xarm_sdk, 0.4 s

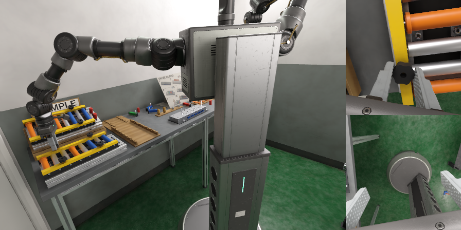R 317 -283 423, 0 0 -100, -62 -78 0, 110. L 149 829 101, 0 0 -100, -97 -23 0, 31. Base. Camera -682 345 525, 92 -13 -38, -17 -98 -7
right.set_servo_cartesian([317.3, -283.4, 423.3, -180.0, 0.0, -38.3])
right.set_gripper_position(850)
left.set_servo_cartesian([148.8, 829.3, 101.0, -179.9, 0.0, -76.9])
left.set_gripper_position(237)
base.move(0.0, 0.0, 0.0)

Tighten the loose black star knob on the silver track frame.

right.set_servo_cartesian([317.5, -283.4, 423.2, -180.0, 0.0, -38.3])
left.set_servo_cartesian([148.9, 829.4, 100.8, -179.9, 0.0, -45.5])
left.set_gripper_position(353)
